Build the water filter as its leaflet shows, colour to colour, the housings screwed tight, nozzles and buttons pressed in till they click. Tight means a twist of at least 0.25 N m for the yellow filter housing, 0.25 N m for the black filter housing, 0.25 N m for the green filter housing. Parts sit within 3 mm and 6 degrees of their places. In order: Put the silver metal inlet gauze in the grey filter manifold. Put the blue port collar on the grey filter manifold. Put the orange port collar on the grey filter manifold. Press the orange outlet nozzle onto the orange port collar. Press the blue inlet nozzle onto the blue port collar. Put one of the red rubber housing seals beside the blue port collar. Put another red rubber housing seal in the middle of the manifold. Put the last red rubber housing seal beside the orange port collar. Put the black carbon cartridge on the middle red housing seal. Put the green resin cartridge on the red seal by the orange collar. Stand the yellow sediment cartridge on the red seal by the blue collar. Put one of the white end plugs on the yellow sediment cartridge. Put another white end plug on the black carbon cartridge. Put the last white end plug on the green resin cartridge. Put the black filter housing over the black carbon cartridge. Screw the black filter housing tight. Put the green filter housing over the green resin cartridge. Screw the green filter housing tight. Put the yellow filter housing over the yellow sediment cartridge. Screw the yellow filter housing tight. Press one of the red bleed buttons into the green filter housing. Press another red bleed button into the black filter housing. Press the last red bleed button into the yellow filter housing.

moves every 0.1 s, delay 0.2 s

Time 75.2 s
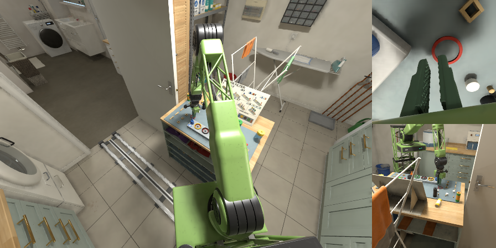C550 R520722463500600500466500594014e525550422 E492550

R501520501
R501518500
R500513500
R500507500
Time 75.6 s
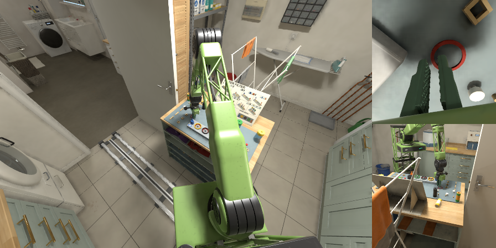C550 R521729463500600500466500594014e525556425 E492550

R500503500
hold
hold
R500502500500500500493
R500502500500500500493
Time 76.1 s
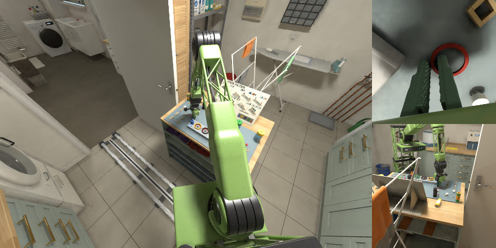C550 R520730464500600500466500594014e525558426 E492550

R500502500500500500493
R500501500500500500493
hold
hold
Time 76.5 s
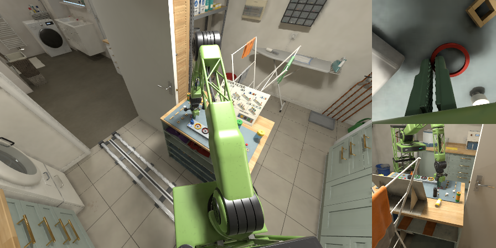C550 R520730464500600500466500594007e525558426 E492550

R500494500
R500483500
R502474497
R505470492
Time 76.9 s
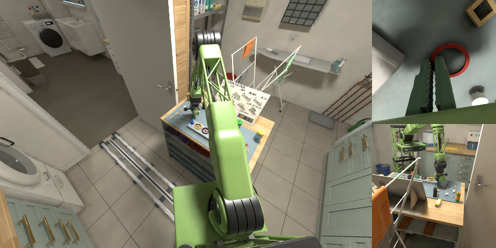C550 R520727464500600500466500594006e525555425 E492550

R512474481
R522481466
R529489455
R532494451
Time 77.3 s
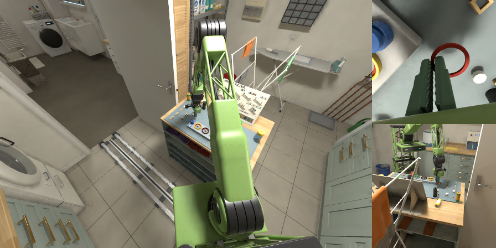C550 R527716453500600500466500594006e530544419 E492550

R532497450
R533498450
R533499449
R532500449
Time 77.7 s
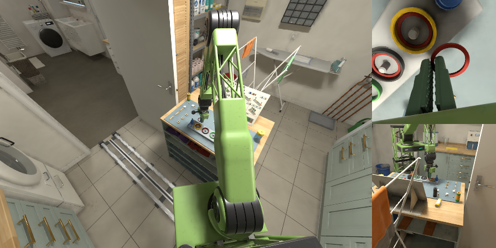C550 R539715434500600501466499594006e540537416 E492550

R532499450
R532499451
R528499456
R522499466
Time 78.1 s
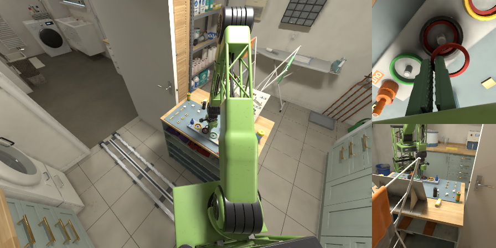C550 R553714412500600500466500594006e553535414 E492550

R513500479
R506500491
hold
hold
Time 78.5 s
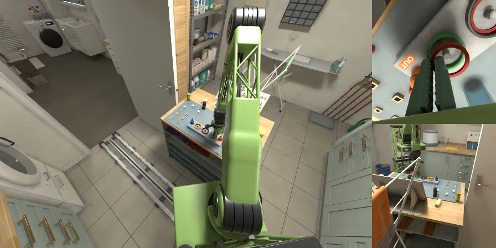C550 R560714402500600500466500594006e561536414 E492550

hold
R500506501
R500511501
R500513501
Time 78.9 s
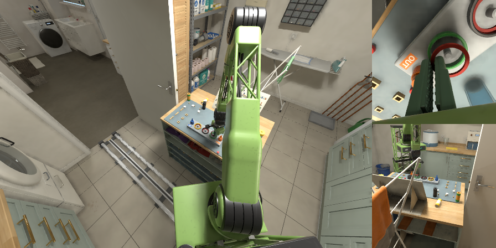C550 R560715402500600500466500594006e561537415 E492550

R500510500
R500506499
hold
hold
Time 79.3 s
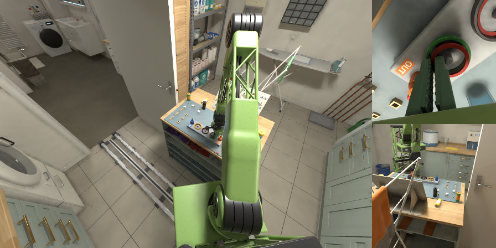C550 R560719402500600500466500594006e561541417 E492550

hold
R500500500500500500510
R500500500500500500504
hold
hold
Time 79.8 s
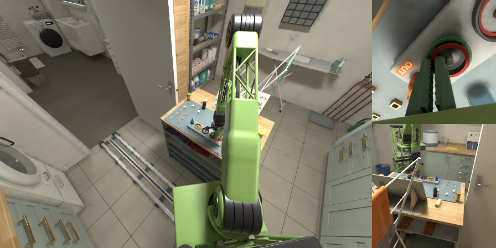C550 R560719402500600500466500594011e561541417 E492550

hold
hold
R500498501
R500495501
R499491501
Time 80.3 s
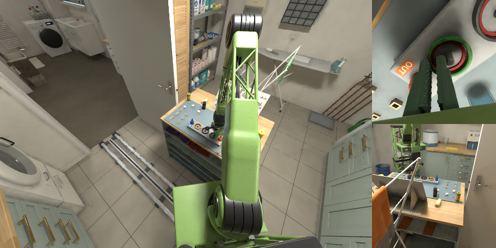C550 R560719402500600500466500594010e561541417 E492550

R499488501
R500491500
hold
hold
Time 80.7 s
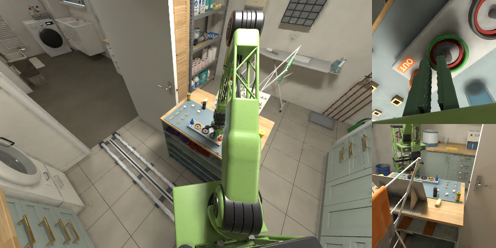C550 R560715402500600500466500594010e561537415 E492550

hold
R500487501500500500537
R499475505
R497468518
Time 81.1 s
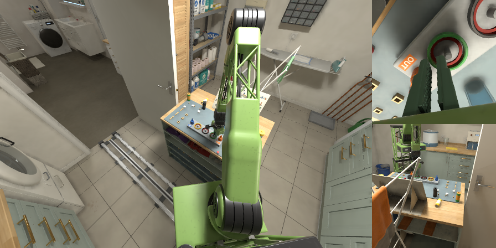C550 R560715402500600500466500594010e561535413 E492550

R495472535
R493481549
R492490557
R492496562
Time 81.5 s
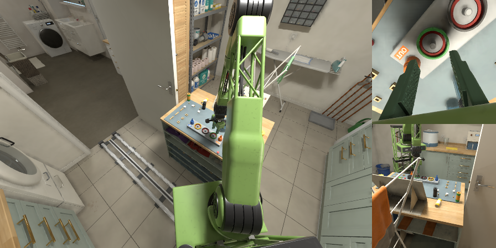C550 R558702416500600500466500594047e557524405 E492550

R492499562
R492500561
R492501561
R491501561
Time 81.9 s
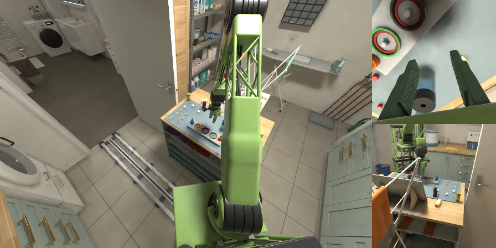C550 R555701439500600499466501594047e553527408 E492550

R491500561
R492501561
R492500561
R492500560
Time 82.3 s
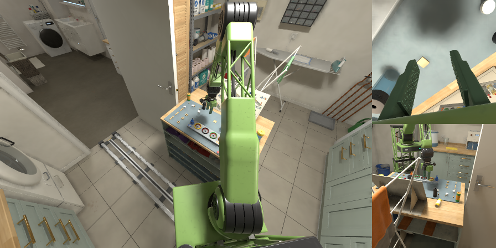C550 R551701465500600499466501594047e549536414 E492550

R492500558
R494501548
R495501534
R498500518
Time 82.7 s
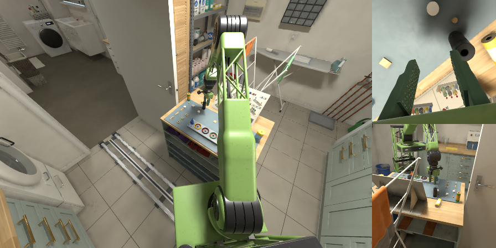C550 R548701490500600499466501594047e547547421 E492550

hold
hold
R500500500
R500502500
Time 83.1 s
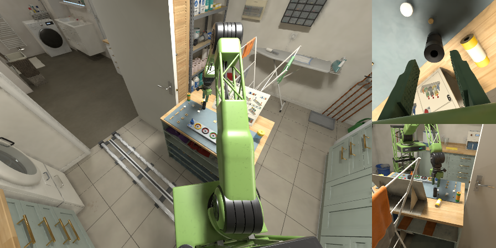C550 R547701497500600500466500594047e546549423 E492550

R500510500
R500518500
R500525500
R500526500
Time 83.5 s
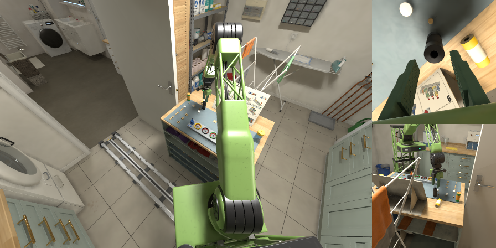C550 R547705497500600500466500594047e546552424 E492550

R500524500
R500518500
R500510500
hold
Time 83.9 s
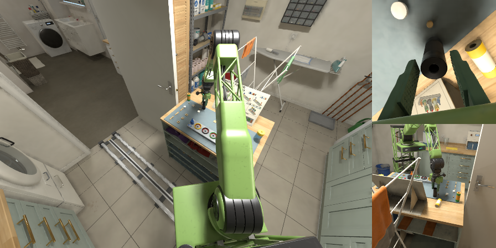C550 R547714497500600500466500594047e547559428 E492550

R500500500
hold
R500500500500500500460
R500500500500500500460
R500500500500500500460
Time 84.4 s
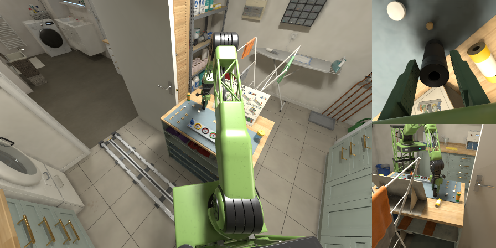C550 R547716497500600500466500594047e547560428 E492550

R500500500500500500460
hold
hold
R500498500
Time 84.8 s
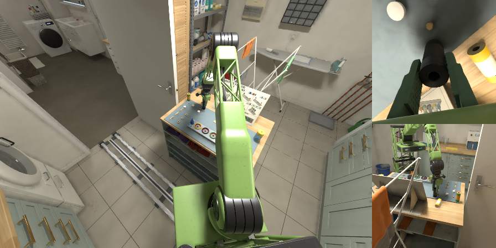C550 R547716497500600500466500594033e547560428 E492550

R500488500
R500476497
R499468483
R498469468
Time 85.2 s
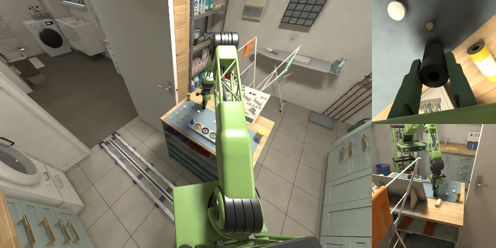C550 R547712497500600500466500594033e547555426 E492550

R497477455
R497487446
R497494441
R497497440
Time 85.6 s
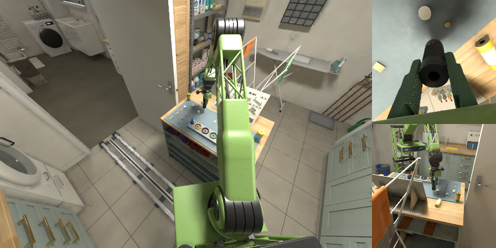C550 R546701479500600501466499594033e546540417 E492550

R497499440
R496499440
R496499440
R496499440
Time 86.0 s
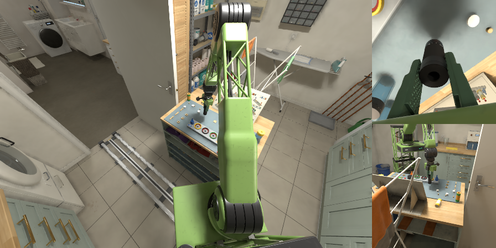C550 R545700453500600501466499594033e545529410 E492550

R497499442
R497499445
R498499455
R498500468
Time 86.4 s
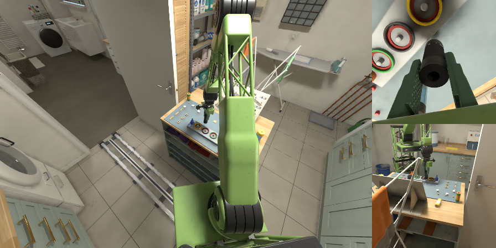C550 R543699431500600501466500594033e543523405 E492550

R499500483
hold
R500500499
hold
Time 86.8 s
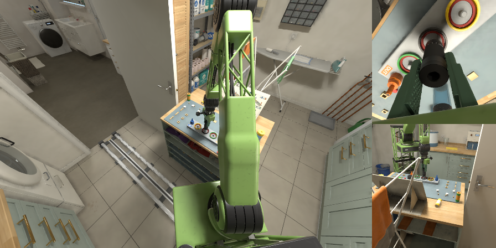C550 R543699419500600500466500594033e543521404 E492550

hold
hold
R501506500
R501511500
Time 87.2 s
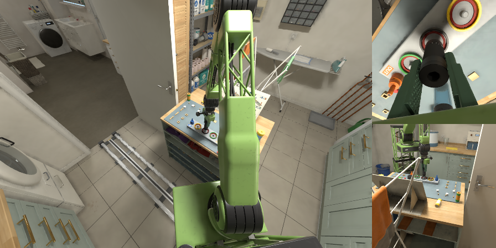C550 R543699419500600500466500594033e543521404 E492550

R501514500
R500514500
R500515500
R500514500
